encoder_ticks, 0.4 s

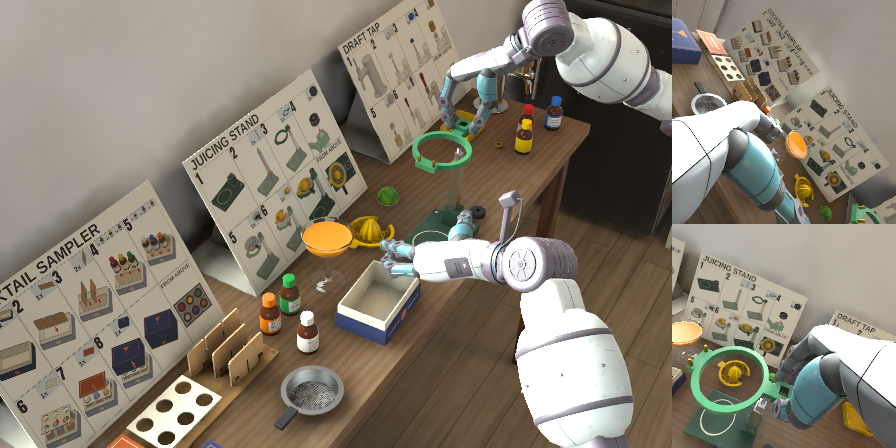R joints 42 48 -15 119 42 -93 49, 660 -326 252, 6 19 -98, 96 -27 1, 24, tips 21 34 153, 34 79 154, 8 79 154. L joints 35 35 -35 129 18 -66 124, 643 24 240, 42 -84 -35, -80 -52 31, 119, tips 21 13 152, 30 -130 154, 6 -130 154. Torso joints 553. Base. Camera 423 1129 1163, 26 -74 -63, -95 -33 0
2523,2590,1880,3396,2527,994,2610,24,21,34,153,34,79,154,8,79,154,2449,2443,1649,3517,2255,1292,3454,119,21,13,152,30,-130,154,6,-130,154,553,0,0,2048

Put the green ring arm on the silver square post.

2517,2574,1864,3408,2511,992,2625,10,23,58,146,32,66,150,8,71,151,2449,2444,1650,3517,2255,1293,3454,119,21,13,152,30,-130,154,6,-130,154,553,0,0,2048
